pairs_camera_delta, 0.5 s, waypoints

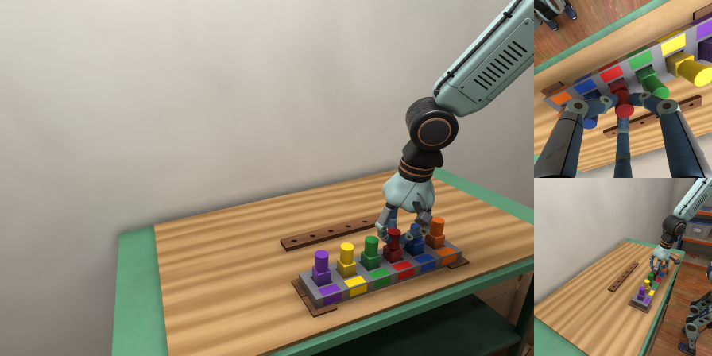R 269 118 711, -3 84 54, -82 -33 46, 20, tips 0 -16 146, 16 9 146, -17 10 146. Base. Camera 1376, -6 -91 -42

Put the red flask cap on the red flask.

position x=+2 y=+0 z=+0 rotation rx=-0.5 ry=-5.9 rz=-2.8 grip=-14 thumb thumb_x=+0 thumb_y=+20 thumb_z=-11 index index_x=-26 index_y=-15 index_z=-17 middle middle_x=+24 middle_y=-15 middle_z=-15 | base forward=+0 left=+0 turn_left=+0.0
